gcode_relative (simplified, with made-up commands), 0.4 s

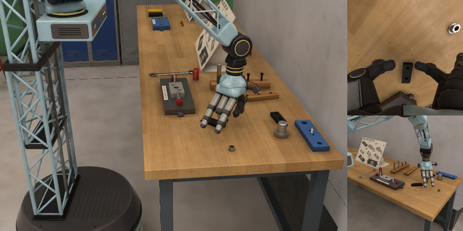R 689 -301 41, -2 -3 -100, -63 -78 4, 45, tips 0 -35 158, 30 125 157, 0 33 160, -30 125 157. Base. Camera 517 -1674 775, -2 88 -47, 100 2 -1

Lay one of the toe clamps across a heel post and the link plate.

G91 G1 X-50.4 Y29.6 Z-5.4 A-0.2 B0.5 C-0.5 S45.8
